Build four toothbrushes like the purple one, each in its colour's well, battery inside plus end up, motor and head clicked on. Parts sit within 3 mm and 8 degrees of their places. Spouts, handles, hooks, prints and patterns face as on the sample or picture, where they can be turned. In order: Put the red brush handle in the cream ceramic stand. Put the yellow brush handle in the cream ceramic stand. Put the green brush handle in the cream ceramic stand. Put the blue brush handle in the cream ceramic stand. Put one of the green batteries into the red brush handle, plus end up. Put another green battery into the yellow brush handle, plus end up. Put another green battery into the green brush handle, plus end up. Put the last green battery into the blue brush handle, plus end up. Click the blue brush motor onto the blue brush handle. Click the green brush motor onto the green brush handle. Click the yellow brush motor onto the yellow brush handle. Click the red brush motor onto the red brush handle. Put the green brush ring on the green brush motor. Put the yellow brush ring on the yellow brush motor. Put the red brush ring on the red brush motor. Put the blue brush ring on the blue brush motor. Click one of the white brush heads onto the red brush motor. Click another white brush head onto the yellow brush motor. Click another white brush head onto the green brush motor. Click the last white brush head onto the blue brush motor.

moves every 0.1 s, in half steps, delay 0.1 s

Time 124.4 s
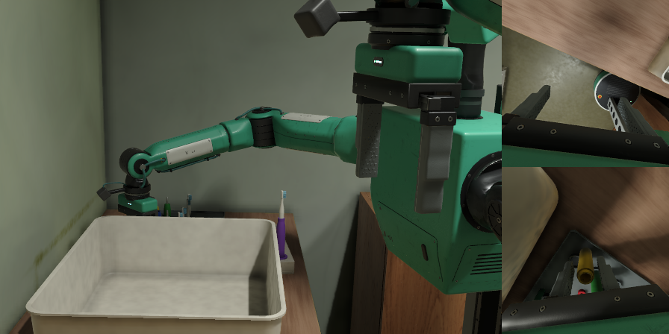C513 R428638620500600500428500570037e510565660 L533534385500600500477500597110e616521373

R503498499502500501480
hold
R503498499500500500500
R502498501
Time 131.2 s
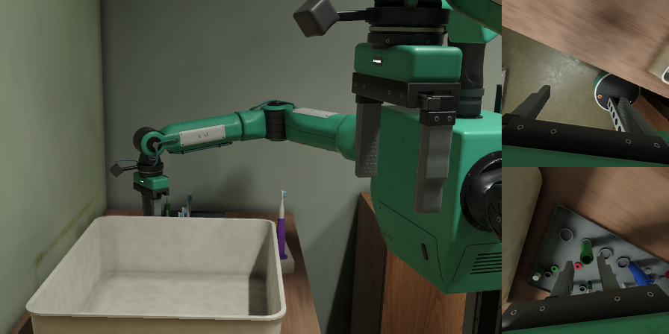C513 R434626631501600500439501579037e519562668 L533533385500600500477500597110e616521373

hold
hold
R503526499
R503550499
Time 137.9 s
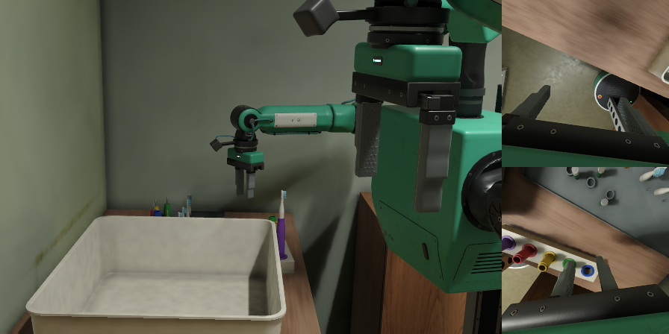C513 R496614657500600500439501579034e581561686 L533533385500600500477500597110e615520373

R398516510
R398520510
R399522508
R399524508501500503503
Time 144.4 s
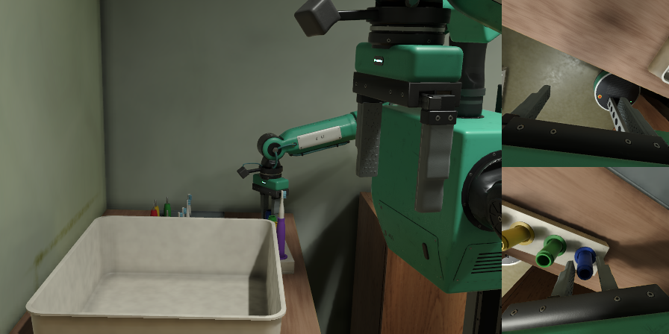C513 R514635669500600500439500579034e603559682 L533533385500600500476500597110e616520373

R471412471500490500500e475504506
R447434449500482500500e438506514
R427468432500476500497e407506518
R416496423500474500500e386504515
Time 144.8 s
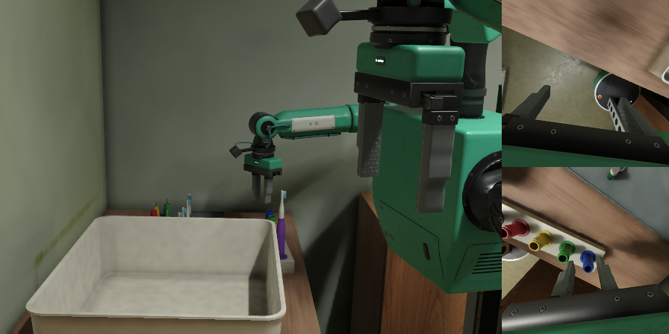C513 R506619661500600500432500573034e598559683 L533533385499600500476500597110e616520373

R417512421500474500500e382504510
R421524422500474500500
R422530424499474502500
R422536424499476502500
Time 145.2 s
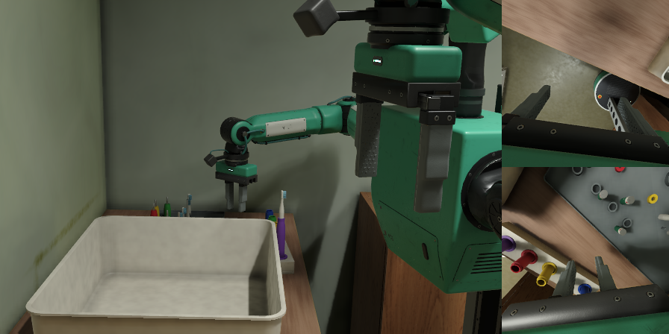C513 R488622645501600500419500559031e574560686 L533533385500600500477500597110e616520373

R422536424499476502497
R422534424499474502500
R424532425499474502500
R437528438500480500500
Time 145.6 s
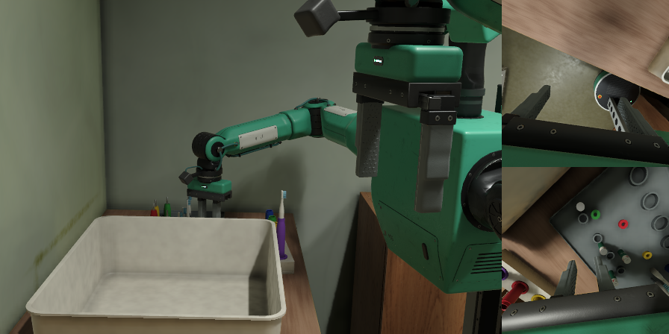C513 R471630629500600500410500543028e549561682 L533533385500600500476500597110e616521373

R453520455500486500500
R477508476499492502500
hold
hold
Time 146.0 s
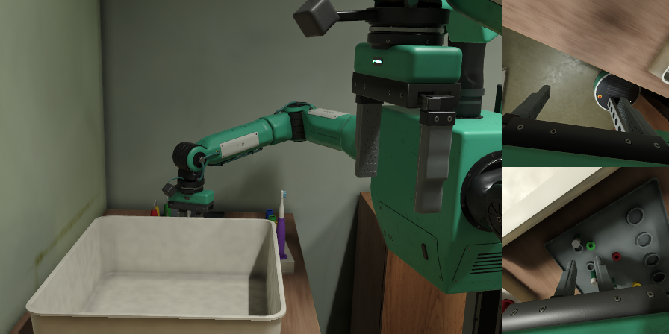C513 R462633621500600500406500534028e535563677 L533533385500600500477500597110e616521373

hold
R501504487500486500500
R501508472500472500500
R501512463502462501500
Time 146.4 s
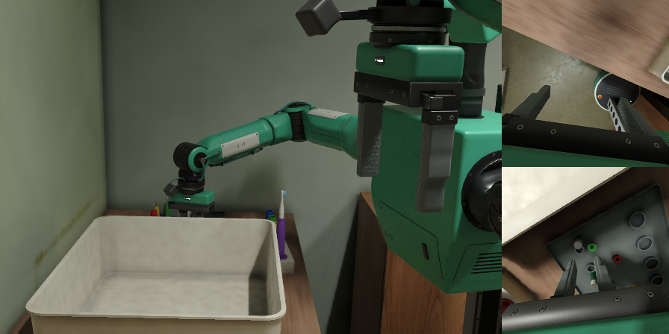C513 R462634619500600500404500528028e534563676 L533533385499600500476500597110e616521373

R501516463502462501500
R503520476500476500500
R504522490
R503514499
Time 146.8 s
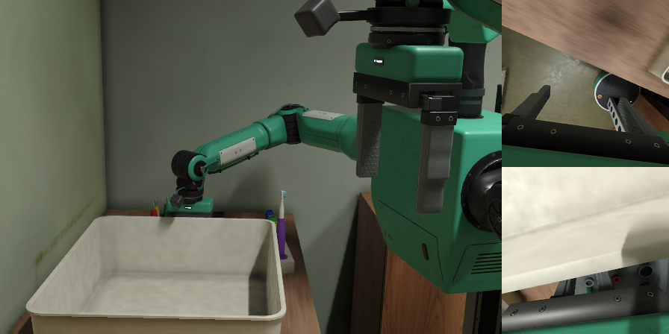C513 R462638613500600501400500507028e530565674 L533533385500600500476500597110e616521373

R502504501500500500481
hold
R502498501
R502498501499500502496
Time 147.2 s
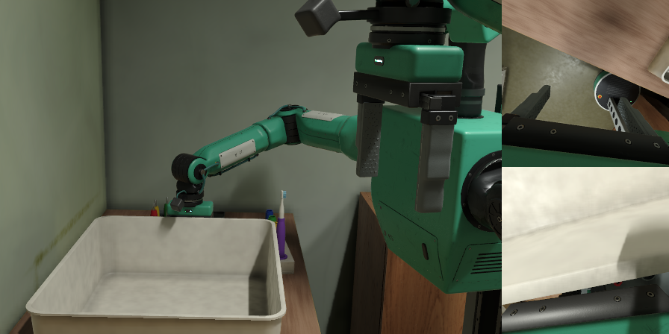C513 R462639613500600500400500507012e529565674 L533533385500600500476500597110e616521373

R502496501
R502484501500500500500
R503472502
R510458506500502500500
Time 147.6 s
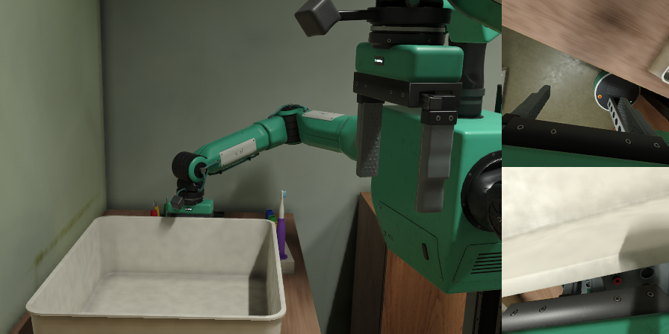C513 R462637614500600500400500507012e530565674 L533533385500600500476500597110e616521373

R525450513500506500500
R549446527500512500500
R568448542500518500500
R581452547500522500500
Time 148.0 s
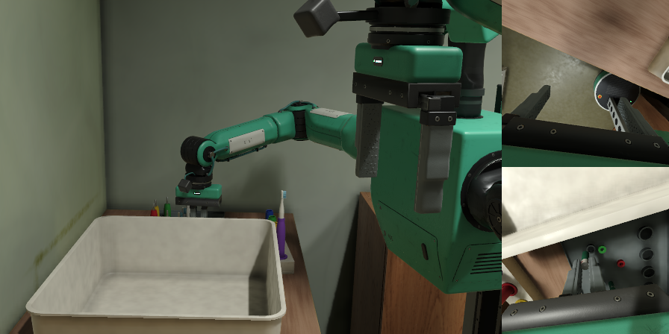C513 R469627618499600500401499513012e536563677 L533533385500600500477500597110e616521373

R586454543500522500500
R590458536501522498500e594494527
R593462528501524498500e595502521 Le497500501
R598470520499524497500e597504514
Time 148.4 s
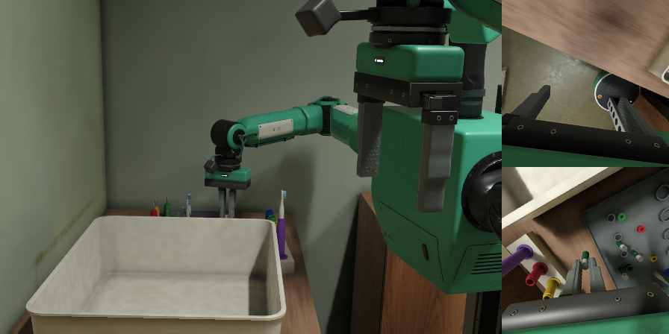C513 R485619625499600500404499527012e557560684 L533533385499600500476500597110e616521373

R600476512498524499500e597502510
R603484504500524500500e596502504
R600486498500524500500e592502500
R582490496501518498500e574500498
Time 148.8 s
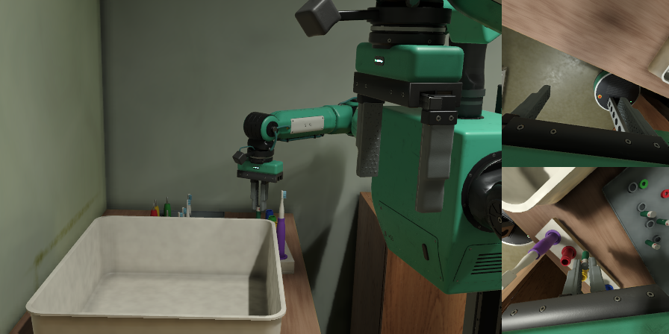C513 R508614627499600500411499546012e578561686 L533533385500600500476500597110e616521373

R559492499499514497500e554502496
R532496498
hold
R502500501500500500500
